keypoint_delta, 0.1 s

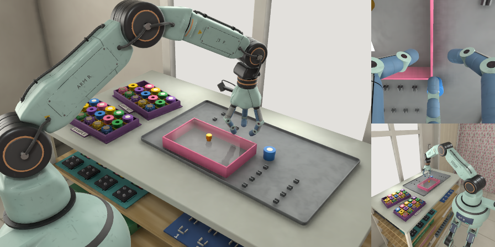R 169 660 1063, -1 100 1, 94 1 34, 44, tips 0 -30 146, 26 15 146, -26 15 147. Base. Camera 737, -1 52 86, 100 2 0

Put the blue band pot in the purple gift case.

R541502469501501500501501500i500500500m500500500 B500500500
